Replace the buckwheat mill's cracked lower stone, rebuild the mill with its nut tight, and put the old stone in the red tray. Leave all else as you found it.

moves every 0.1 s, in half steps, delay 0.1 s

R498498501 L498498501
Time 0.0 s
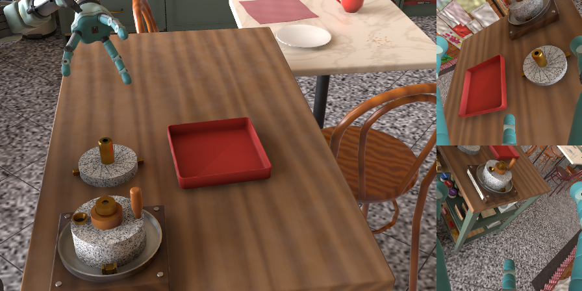C535 R403614348559539571577499437142t500418647i571541647m429541647e327647312 L440633515535540415407507464142t500582647i571459647m429459647e360643583

B504500500
B514500500
B522500500
B522500500
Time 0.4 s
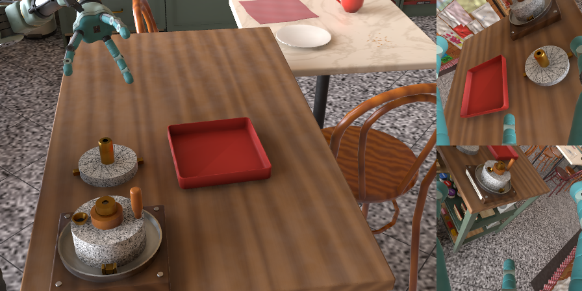C535 R406614348559539571577498437142t500418647i571541647m429541647e330647312 L442633515535540415407507464142t500582647i571459647m429459647e362643583

hold
hold
hold
R481492502
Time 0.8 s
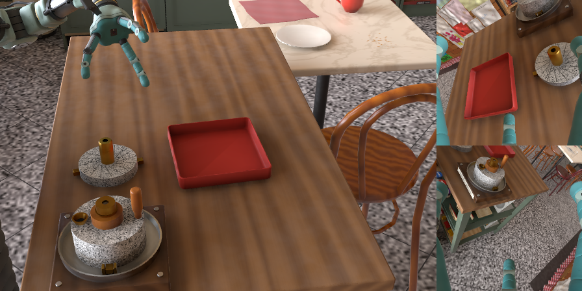C535 R412614347558539571577499437142t500418647i571541647m429541647e335647311 L449633514535540415407506464142t500582647i571459647m429459647e368643582

hold
hold
L506500499
hold
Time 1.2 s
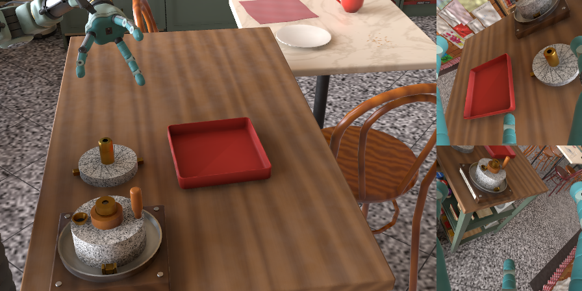C535 R411614347558539571577499437142t500418647i571541647m429541647e335647311 L448634514535540415407506464142t500582647i571459647m429459647e368643582

hold
hold
hold
hold
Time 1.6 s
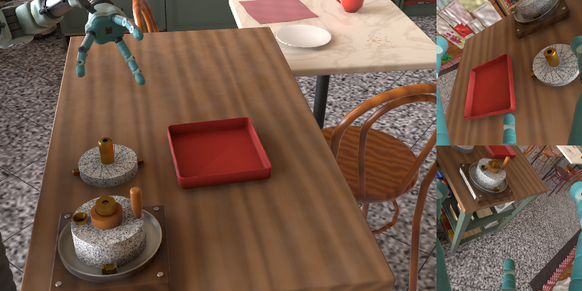C535 R411614347559539571577499437142t500418647i571541647m429541647e335647311 L447633514535540415407507464142t500582647i571459647m429459647e368643582

hold
hold
hold
hold
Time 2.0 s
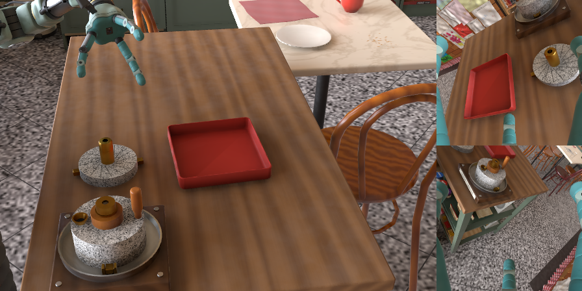C535 R411614347559539571577499437142t500418647i571541647m429541647e335647311 L448633514535540415407507464142t500582647i571459647m429459647e368643582

hold
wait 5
Lt500492500i493504500m507504500
Lt500488500i489506500m511506500
Lt500489500i490506500m510506500
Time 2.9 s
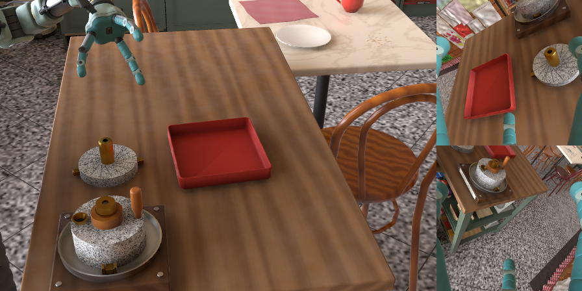C535 R411614347559539571577499437142t500418647i571541647m429541647e335647311 L448633514535540415407507464139t500577647i567461647m433461647e368643582

Lt500491500i491505500m509505500
Lt500494500i490506500m510506500
Lt500495500i490506500m510506500
Lt500495500i491505500m509506500
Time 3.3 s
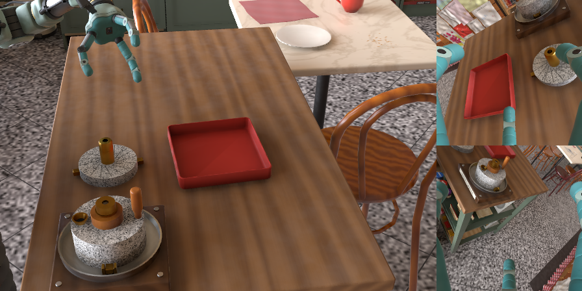C535 R411614347559539571577499437142t500418647i571541647m429541647e335647311 L448633514535540415407507464111t500566647i554469647m446469647e368643582

Lt500493500i490506500m510506500
Lt500492500i490506500m510506500
Lt500492500i490506500m510505500
Lt500492500i490506500m510506500
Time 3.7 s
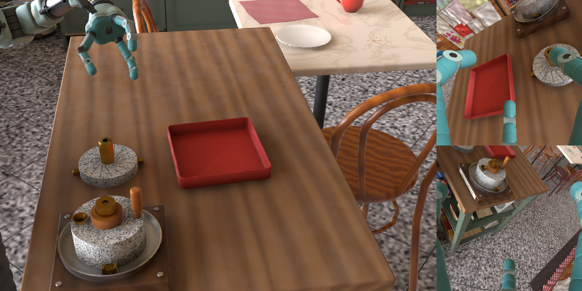C535 R411614347559539571577499437142t500418647i571541647m429541647e335647311 L448633514535540415407507464088t500557647i543475647m457476647e368643582

Lt500491500i490506500m511506500
Lt500491500i489506500m511506500
Lt500489500i489506500m511506500
Lt500488500i489506500m510506500
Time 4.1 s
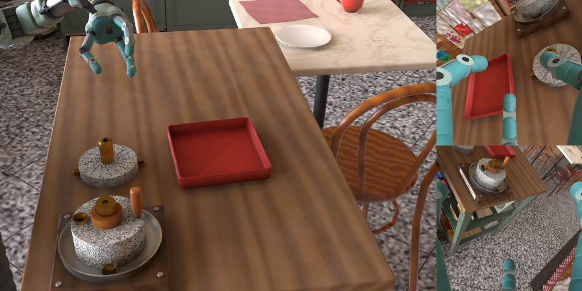C535 R411614347559539571577499437142t500418647i571541647m429541647e335647311 L448633514535540415407507464062t500547647i531482647m469482647e368643582

Lt500488500i495503500m505503500
Lt500487500i496502500m504502500
Lt500496499i497502499m503502499
Lt500492497i487508495m513508495
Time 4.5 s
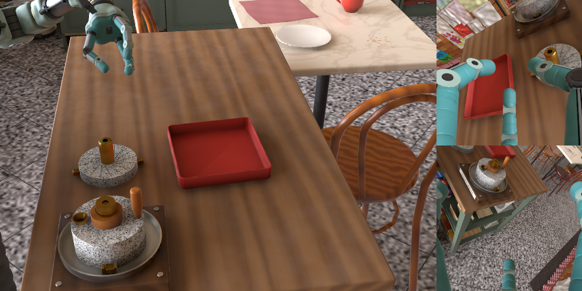C535 R411614347559539571577499437142t500418647i571541647m429541647e335647311 L448633514535540415407507464041t500531647i523486647m477487647e368643582

Lt500496500i499501500m501500500
Lt500492498i492504497m508504497
Lt500484495i485508492m515508492
Lt500500501i505497501m495498501
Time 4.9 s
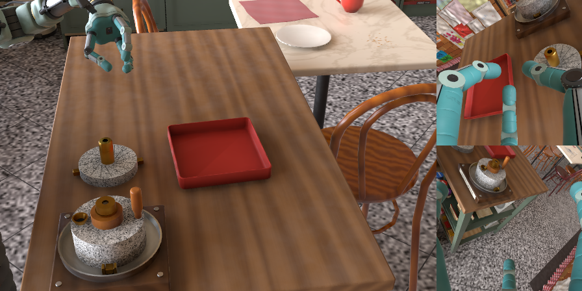C535 R411614347559539571577499437142t500418647i571541647m429541647e335647311 L448633514535540415407507464025t500524645i516491645m484491645e368643582

hold
hold
Lt500503501i506497502
hold
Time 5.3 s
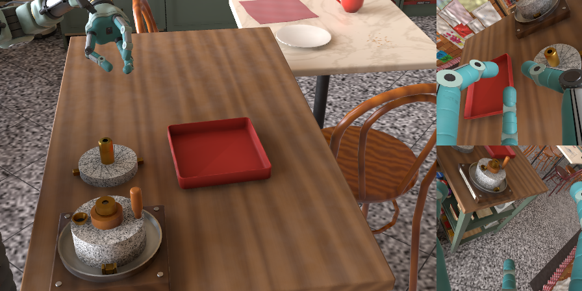C535 R411614347559539571577499437142t500418647i571541647m429541647e335647311 L448633514535540415407507464033t500525647i521488646m479488646e368643582

hold
hold
hold
L496496500
L494496501
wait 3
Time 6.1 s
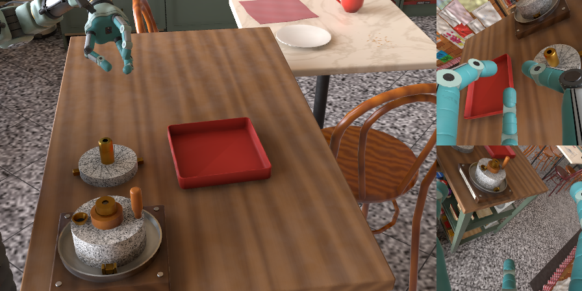C535 R411614347559539571577499437142t500418647i571541647m429541647e335647311 L447633514535540415407507464035t500526647i522487646m478488646e367643582

hold
L499496498
L500494496496500502500
L503492492493498503500
L503490488489498505500
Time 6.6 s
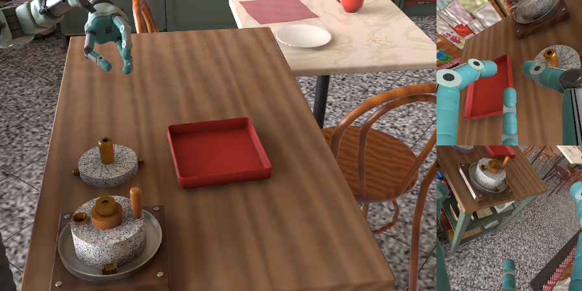C535 R411614347559539571577499437142t500418647i571541647m429541647e335647311 L447633514535539415407506464035t500526647i522487646m478488646e368643582

L507486481486498509500e513506494
L508482476481498511500e517502494
L512478470476498514500e522506490
L514474464473498517500e525510488
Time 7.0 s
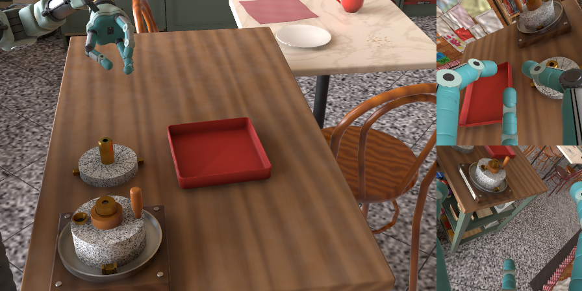C535 R411614347559539571577499437142t500418647i571541647m429541647e335647311 L449630510534533412407497463035t500526647i522487646m478488646e370644581

L516470459469498519500e532514483
L518464454467498523500e535514481
L520460448462498527500e538514477
L521454446459500531500e543512475
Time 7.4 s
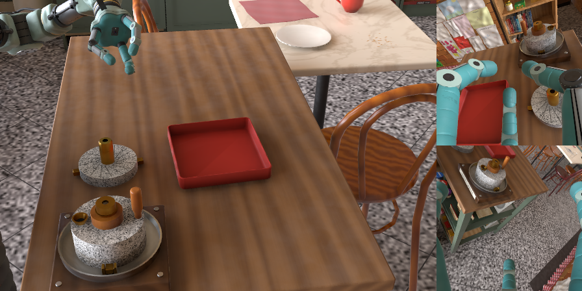C535 R411614347559539571577499437142t500418647i571541647m429541647e335647311 L452625503532521408409479464035t500526647i522487646m478488646e374646579

L522450440457502536500e549510472
L523444438455506540500e554508470
L525438432454508542500e560504467
L525434428454510547500e562502463
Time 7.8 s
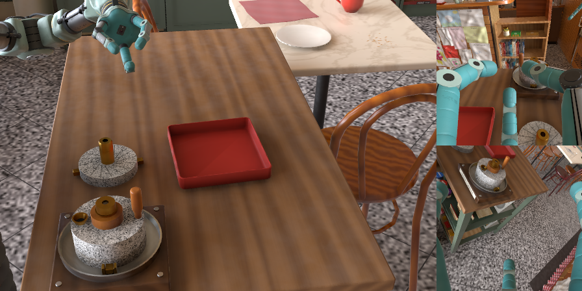C535 R411614347559539571577499437142t500418647i571541647m429541647e335647311 L456616492527503404416452474035t500526647i522487646m478488646e382648575

L525430423454512551500e567496459
L525428419454514557500e570490457
L526426416454518562500e573484454
L527422409456520565500e575476453
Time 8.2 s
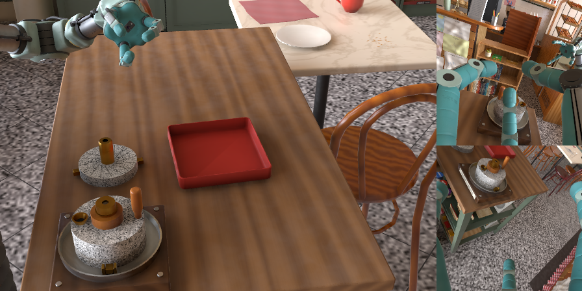C535 R411614347559539571577499437142t500418647i571541647m429541647e335647311 L461604479522485404434425497035t500526647i522487646m478488646e393647568

L528420402455524573500e580472444
L529420393451526579500e581470437
L527430390451528583500e576478428
L530444390452528585500e570484424
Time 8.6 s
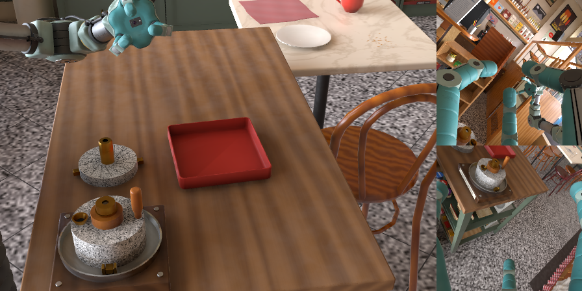C535 R411614347559539571577499437142t500418647i571541647m429541647e335647311 L466590462519467408473408528035t500526647i522488646m478488646e407642559

L530464392457526585500e562492421
L531482390462524587500e558494417
L532498387469522588500e551494418
L533512384474520590500e549488417
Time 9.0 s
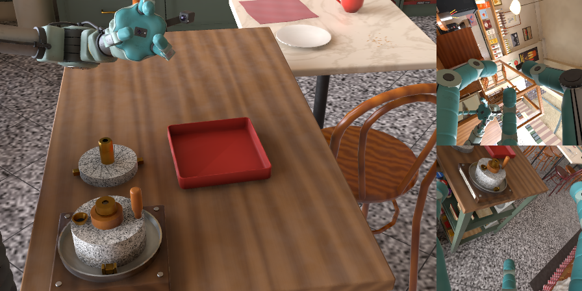C535 R411614347558539571577499437142t500418647i571541647m429541647e335647311 L472584443525455414526418551035t500526647i522488646m478488646e418640547

L535524388482516591500e544482421
L539536392490512591500e541476425
L542544402497506590500e538468431
L543550413502502588500e535460434
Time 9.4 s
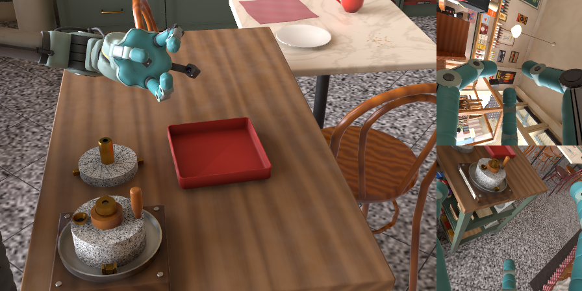C535 R411614347559539571577499437142t500418647i571541647m429541647e335647311 L480589423539463416567449554035t500526647i522487646m478488646e426637533

L538556422508498585500e531454441
L529562431511496583500e529450444
L517572434517494583500e527444445
L505578440523494580500e523444447
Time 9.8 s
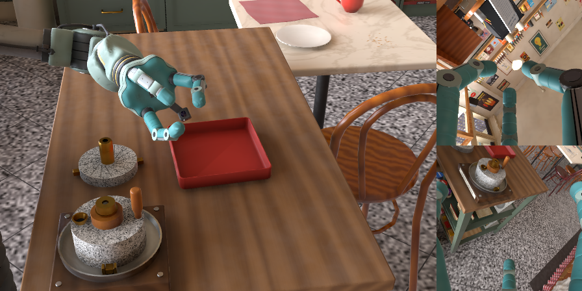C535 R411614347559539571577499437142t500418647i571541647m429541647e335647311 L487600409552489415584486553035t500526647i522488646m478488646e431631523

L490582447527494576500e521444446
L476582454530494572500e518444445
L465580464535492568500e515440448
L459576475537492564500e513438445
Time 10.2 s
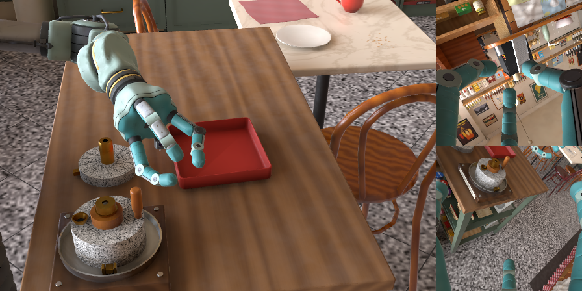C535 R411614347559539571577499437142t500418647i571541647m429541647e335647311 L485616400552526418581516556035t500526647i522488646m478488646e435622514

L455572489540490561500
L452564501540488556500
L453554514541486553500
L454542524541486549500e501442460
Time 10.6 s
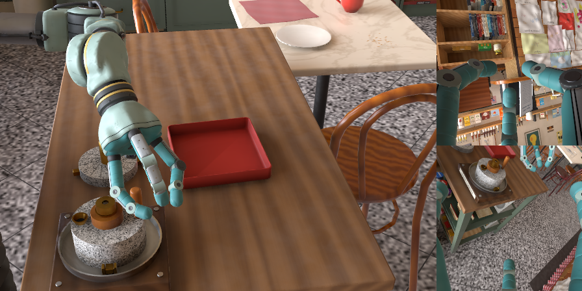C535 R411614347559539571577499437142t500418647i571541647m429541647e335647311 L478629398541560431569529566035t500526647i522487646m478488646e437612506

L456530532541486545500e499446461
L456522537541486540500e496448464
L456512539539486535500e495446462
L455504541537486531500e493448468
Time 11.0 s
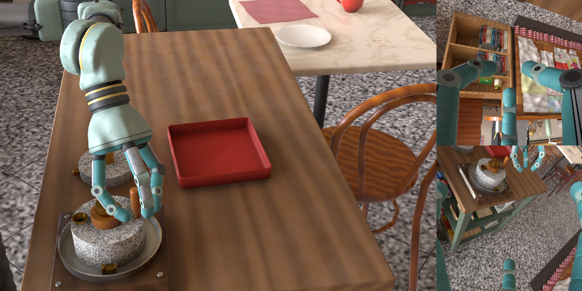C535 R411614347559539571577499437142t500418647i571541647m429541647e335647311 L470636403528583451556528578035t500526647i522488646m478488646e437602500

L458498542536488529500e493454466
L460490541534488526500e491452467
L464486540533490522500e490456469
L465484537529492519500e490458469
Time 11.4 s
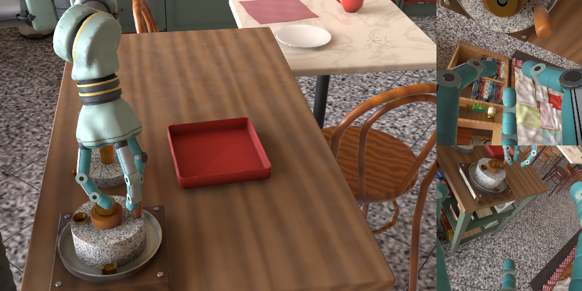C535 R411614347559539571577499437142t500418647i571541647m429541647e335647311 L463636411516594471545519587035t500526647i522488646m478488646e436593496

L467482533526492517500e491468476
L471480532523494516500
L474478528521494512500
L476478525519496511500
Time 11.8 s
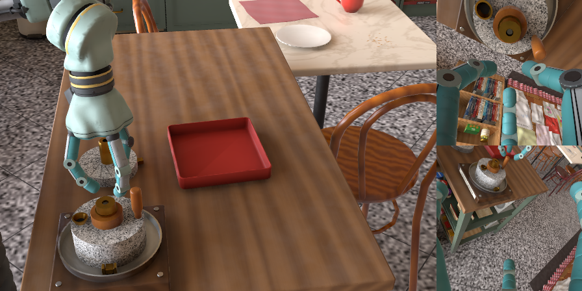C535 R411614347559539571577499437142t500418647i571541647m429541647e335647311 L458634417507599486540510591035t500526647i522488646m478488646e434586492

L477480522518496509500e491480477
L481482520515498508500
L485484516512498506500
L489486514509498505500
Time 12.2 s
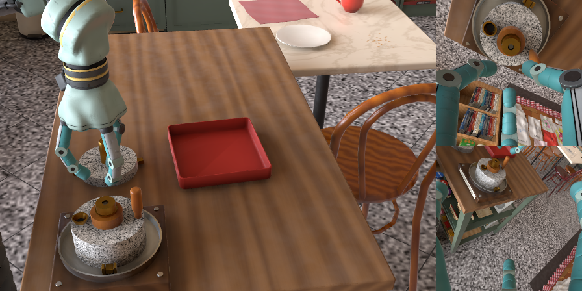C535 R411614347559539571577499437142t500418647i571541647m429541647e335647311 L454631420502600496538503593035t500526647i522488646m478488646e432582490

L492490511
L493492508504498503500
hold
hold
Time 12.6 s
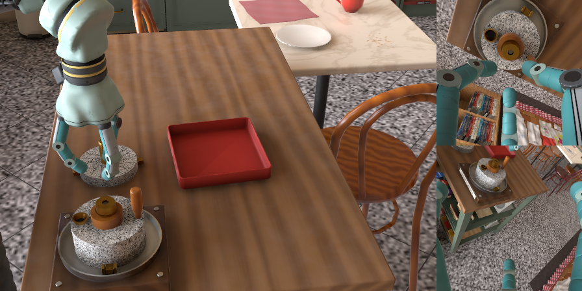C535 R411614347559539571577499437142t500418647i571541647m429541647e335647311 L453629422500600500537500593035t500526647i522488646m478488646e432579489

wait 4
L498498505
hold
hold
hold
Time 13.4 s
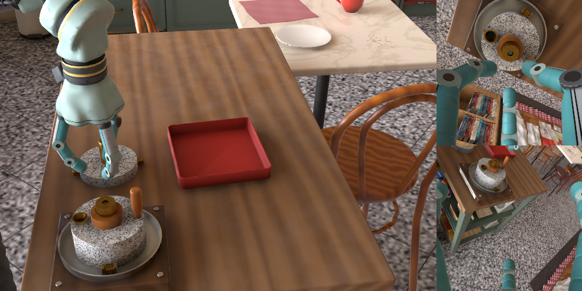C535 R411614347559539571577499437142t500418647i571541647m429541647e335647311 L453629422500600500536500593035t500526647i522488646m478488646e432579489

L499514503
L499532503
L500554504
L500568504
L498574505
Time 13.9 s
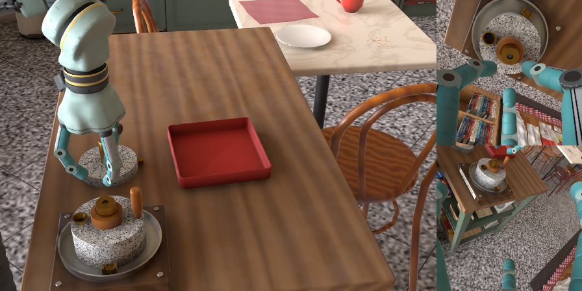C535 R411614347559539571577499437142t500418647i571541647m429541647e335647311 L453634422500600500536500593035t500526647i522488646m478488646e433582489

L497568504
L496554502
L496540502
L496522502
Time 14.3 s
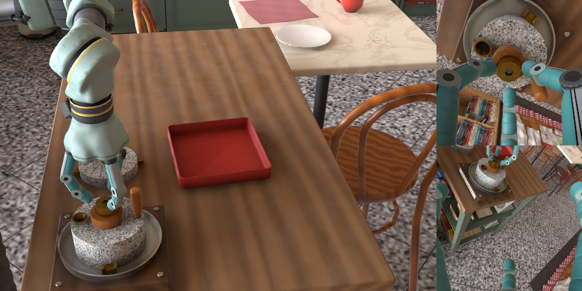C535 R411614347559539571577499437142t500418647i571541647m429541647e335647311 L453646422500600500536500593035t500526647i522488646m478488646e435590491

hold
hold
L499498503
hold
L499498503
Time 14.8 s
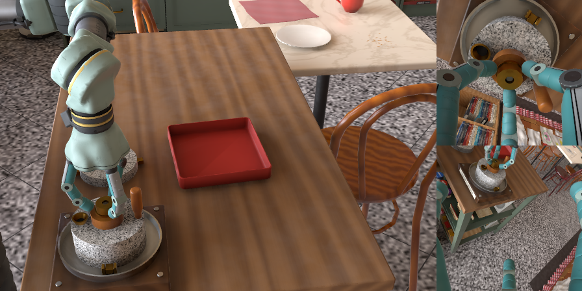C535 R411614347559539571577499437142t500418647i571541647m429541647e335647311 L453649422500600500536500593035t500526647i522488646m478488646e435593491

L507498492
L522500472
L517500461
L491498467
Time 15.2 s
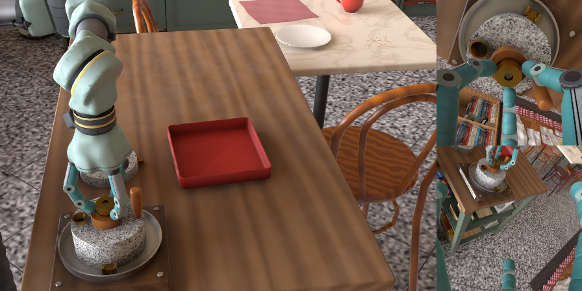C535 R411614347559539571577499437142t500418647i571541647m429541647e335647311 L455649421500600500536500593036t500526647i523487647m478488646e435593488

L464496486e499504485
L447496505t500497499
L442498523t500493498
L447498537t500487497
